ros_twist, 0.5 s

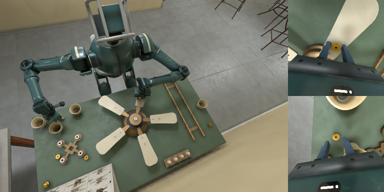R 254 -485 59, -1 0 -100, 86 51 -1, 42. L 325 99 113, 0 0 -100, 25 97 0, 37. Base. Camera 681 -127 1024, -36 25 -90, 37 92 11

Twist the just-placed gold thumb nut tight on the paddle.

right_twist: {linear: {x: 0.000, y: 0.000, z: 0.000}, angular: {x: 0.00, y: 0.00, z: 0.00}}
right_gripper: {position: 0.042}
left_twist: {linear: {x: 0.000, y: 0.000, z: 0.000}, angular: {x: 0.00, y: -0.01, z: 1.58}}
left_gripper: {position: 0.037}
cmd_vel: {linear: {x: 0.000, y: 0.000}, angular: {z: 0.000}}
